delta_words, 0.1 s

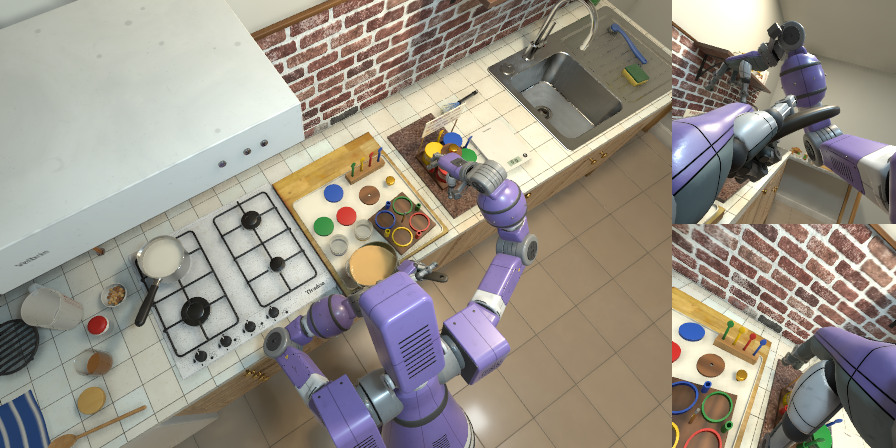R 324 1083 615, -3 100 7, -43 -7 90, 96, tips 15 -12 123, 24 101 126, 6 107 125, -10 40 66. L 292 1155 326, 94 34 -5, -22 49 -84, 0, tips 64 -97 79, 22 -43 67, 5 -39 62, -12 -45 64. Base. Camera 1411, 1 92 40, 100 -1 0

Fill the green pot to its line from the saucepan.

R near 1t500500500i500504499m500500500r500500499 L up 1 near 1 tipaway 1 tipleft 3t500501502i500499496m500497494r500498496 B500500500
